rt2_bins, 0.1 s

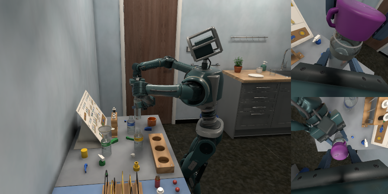R 506 42 241, 0 1 -100, 76 65 1, 49. L 513 38 136, 76 -44 -47, -50 -87 0, 54. Base. Camera -165 1419 753, 38 -87 -33, -92 -40 1

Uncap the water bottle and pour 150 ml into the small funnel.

0 128 128 133 128 128 128 163 128 128 128 128 128 128 152 128 128 128
